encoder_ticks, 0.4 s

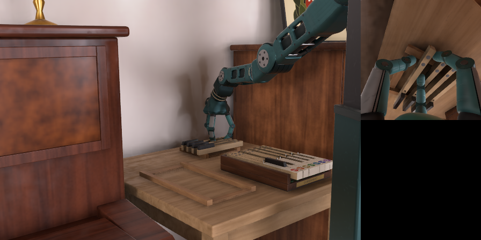R joints -21 53 29 11 -43 163, 652 232 33, -1 0 -100, -85 -53 0, 43, tips 0 -20 152, 30 17 153, -30 18 152. Torso joints 676. Base. Camera -845 481 371, 98 -7 -17, -8 -100 -2
1812,2656,2373,2170,1555,3908,43,0,-20,152,30,17,153,-30,18,152,676,0,0,2048

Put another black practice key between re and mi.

1812,2655,2373,2169,1555,3909,28,0,-9,152,24,14,153,-23,14,153,676,0,0,2048
